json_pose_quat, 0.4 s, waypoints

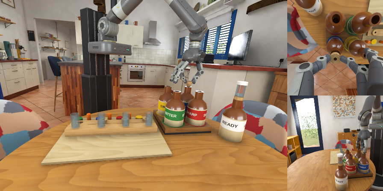R 671 84 241, -1 0 -100, -71 -71 1, 27, tips 0 -25 175, 30 95 176, 0 25 178, -30 95 176. Camera 936 -707 348, -58 77 -26, 79 61 5
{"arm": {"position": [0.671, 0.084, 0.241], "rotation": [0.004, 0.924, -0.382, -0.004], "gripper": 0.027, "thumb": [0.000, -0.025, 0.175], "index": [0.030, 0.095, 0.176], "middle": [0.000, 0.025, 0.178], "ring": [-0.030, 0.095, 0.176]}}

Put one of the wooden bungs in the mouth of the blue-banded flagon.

{"arm": {"position": [0.671, 0.084, 0.228], "rotation": [0.004, 0.924, -0.382, -0.003], "gripper": 0.012, "thumb": [0.000, -0.006, 0.168], "middle": [0.000, -0.007, 0.165]}}
